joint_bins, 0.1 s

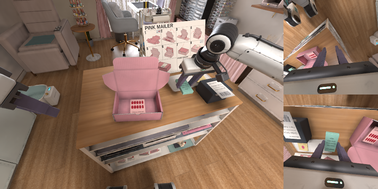R joints 76 49 -69 105 69 -90 45, 538 -230 809, 32 3 -95, -12 99 -1, 49. L joints 77 71 -45 139 98 -103 51, 344 259 911, 30 -8 -95, 26 97 0, 40. Torso joints 214. Base. Head -3 48. Camera 149 -4 1181, 67 -4 -74, -5 -100 0

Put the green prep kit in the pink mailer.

127 124 127 141 126 121 147 93 128 128 128 128 128 128 128 80 128 128 128 128 128 128
